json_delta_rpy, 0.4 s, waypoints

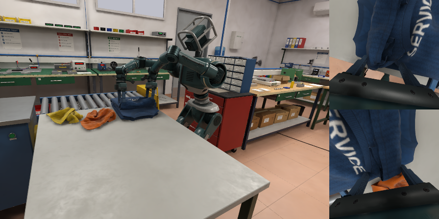R 569 -128 898, 6 23 -97, -1 97 23, 88. L 349 -126 898, 21 23 -95, 0 -97 -24, 88. Base. Camera 945 1081 1274, -49 -81 -33, -86 50 6

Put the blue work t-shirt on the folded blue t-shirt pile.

{"right": {"position": {"x": -2.7, "y": 16.2, "z": 0.2}, "rotation": {"roll": 1.8, "pitch": 0.1, "yaw": 0.0}, "grip": 0.86}, "left": {"position": {"x": 3.0, "y": 15.4, "z": 1.1}, "rotation": {"roll": 1.7, "pitch": 0.0, "yaw": -0.3}, "grip": 0.86}, "base": {"forward": 0.0, "left": -0.1, "turn_left": 0.0}}
